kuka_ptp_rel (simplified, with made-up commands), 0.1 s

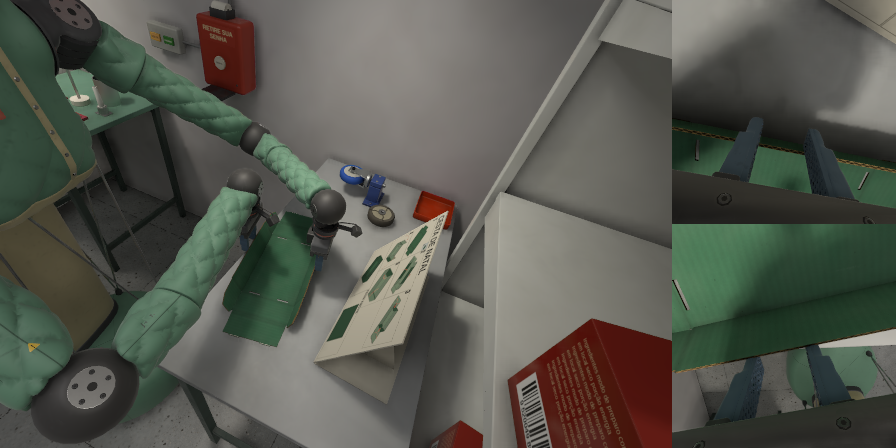R joints 62 14 -89 109 -117 93 -87, 549 164 56, -1 1 -100, 1 -100 -1, 41. L joints 44 33 -52 99 53 -101 49, 772 164 57, 2 0 -100, 1 -100 0, 40. Torso joints 759. Base. Camera 853 -425 774, -7 72 -69, 96 23 14

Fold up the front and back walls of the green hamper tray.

R: PTP_REL {A1 0.36, A2 -0.08, A3 -0.05, A4 -0.75, A5 -0.20, A6 -0.25, A7 -0.65}
R: GRIP(41.0)
L: PTP_REL {A1 -0.54, A2 0.44, A3 0.12, A4 1.28, A5 0.03, A6 -0.25, A7 0.63}
